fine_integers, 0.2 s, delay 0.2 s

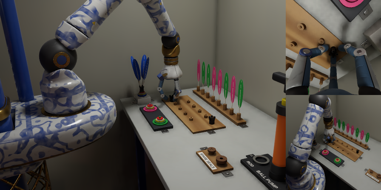R 514 129 28, -1 0 -100, -7 100 0, 31, tips 0 -24 147, 20 12 146, -20 12 147. Base. Camera -19 -911 475, 34 88 -35, 92 -38 -6
51367,12865,2845,1038,-31345,32,3137,0,-2387,14672,2026,1206,14635,-2045,1180,14693,0,0,0

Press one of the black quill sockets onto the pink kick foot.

51529,12983,2653,1032,-31359,32,3201,0,-2332,14665,2032,1220,14630,-2054,1196,14692,-11,-3,0
